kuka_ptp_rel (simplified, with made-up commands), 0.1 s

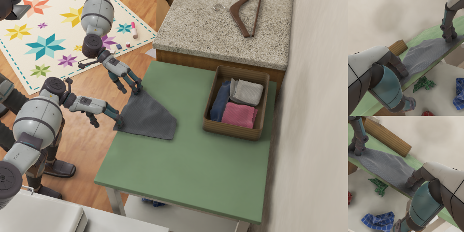R joints 92 43 -106 140 -6 -97 101, 527 -58 1, 35 1 -94, 94 0 35, 96, tips 21 0 153, 30 116 155, 6 116 154. L joints 90 66 -103 139 -16 -58 92, 556 143 4, 42 -14 -90, -86 28 -44, 58, tips 21 -19 153, 30 -97 155, 6 -97 154. Torso joints 409. Camera 1004 -855 1079, -16 63 -76, 97 23 -1

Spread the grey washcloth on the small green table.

R: PTP_REL {A1 0.10, A2 -0.01, A3 0.42, A4 0.11, A5 1.11, A6 -0.16, A7 -0.17}
R: GRIP(94.9)
R: SET_middle({middle_x -1.3, middle_y -0.3, middle_z 1.0})
L: PTP_REL {A1 -0.10, A2 0.10, A3 0.00, A4 0.10, A5 -0.10, A6 -0.01, A7 0.00}
L: GRIP(56.9)
L: SET_index({index_x 0.1, index_y 0.1, index_z -1.0})
L: SET_middle({middle_x -1.1, middle_y -0.2, middle_z -0.8})
